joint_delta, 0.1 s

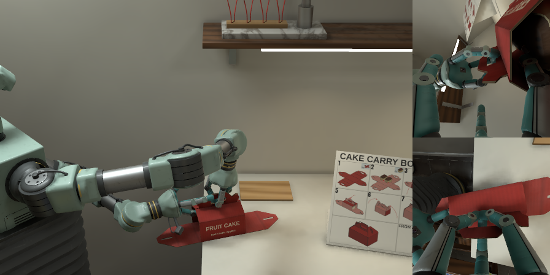R joints 103 43 -117 70 -90 91 -115, 571 -327 101, -7 18 -98, 32 -93 -19, 0, tips 0 -9 146, 6 -2 144, -5 6 146. L joints 49 -17 -88 73 -30 -76 108, 537 -300 137, 89 -42 15, 17 2 -98, 142, tips 0 82 147, 71 -41 146, -72 -41 146. Torso joints 378. Base. Camera -426 -1299 1102, 61 63 -48, 71 -70 0

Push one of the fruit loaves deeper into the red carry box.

R499500500499500499499522t500522486i475491481m524483479 L493504501515504494493499t500505498i500500500m501500500 B500500500
